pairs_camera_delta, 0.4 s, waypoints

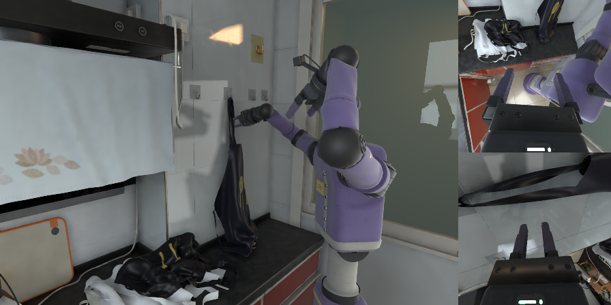R 35 -140 1283, -67 18 72, 22 97 -4, 24. L 197 -109 758, -33 56 76, 87 -13 48, 68. Camera 1506, 1 -99 -17

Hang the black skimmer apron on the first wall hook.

R: position x=-3 y=+152 z=-6 rotation rx=-2.8 ry=-5.0 rz=-6.2 | L: position x=+1 y=+0 z=-1 rotation rx=+0.1 ry=-0.1 rz=+0.1
